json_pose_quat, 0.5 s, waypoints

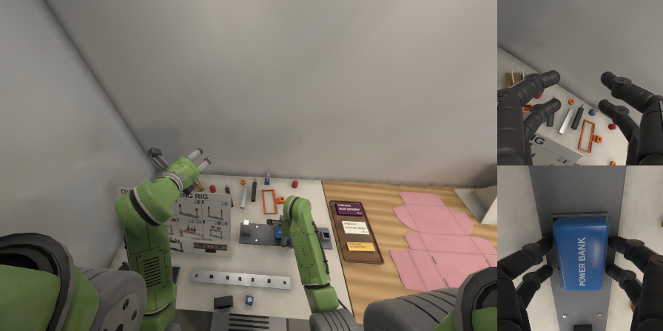R 377 -139 829, 2 -1 -100, 100 0 2, 60, tips 18 -37 146, 18 39 147, -18 39 147, -18 -42 147. L 455 197 1196, 87 0 -50, 30 -81 51, 44, tips 19 30 146, 18 -30 147, -18 -31 146, -18 31 146. Base. Camera 108 5 1612, 64 4 -77, 7 -100 0
{"right": {"position": [0.377, -0.139, 0.829], "rotation": [0.010, 0.707, 0.707, 0.001], "gripper": 0.060, "thumb": [0.018, -0.037, 0.146], "index": [0.018, 0.039, 0.147], "middle": [-0.018, 0.039, 0.147], "ring": [-0.018, -0.042, 0.147]}, "left": {"position": [0.455, 0.197, 1.196], "rotation": [0.154, 0.823, 0.270, 0.476], "gripper": 0.044, "thumb": [0.019, 0.030, 0.146], "index": [0.018, -0.030, 0.147], "middle": [-0.018, -0.031, 0.146], "ring": [-0.018, 0.031, 0.146]}, "base": [0.000, 0.000, 0.000]}

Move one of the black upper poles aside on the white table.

{"right": {"position": [0.397, -0.122, 0.867], "rotation": [0.021, 0.646, 0.763, 0.005], "gripper": 0.037, "thumb": [0.018, -0.026, 0.146], "index": [0.018, 0.026, 0.147], "middle": [-0.018, 0.026, 0.147], "ring": [-0.018, -0.029, 0.146]}}
